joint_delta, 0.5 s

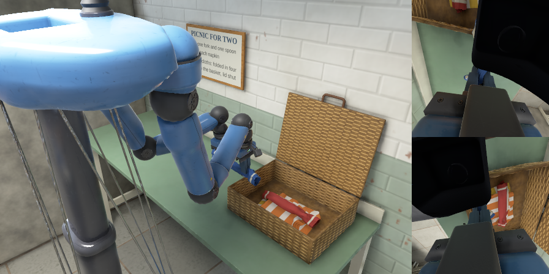R joints -17 13 102 -3 -107 -72, 512 -91 1034, 14 0 -99, 99 -3 14, 6. L joints -24 16 95 -3 -105 -68, 517 30 1028, 14 -1 -99, -99 3 -14, 15. Torso joints 839. Base. Camera -352 -787 1772, 60 65 -47, 72 -69 -3

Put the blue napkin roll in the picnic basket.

R499500500499500499501 L500500500500499498498 B504479500
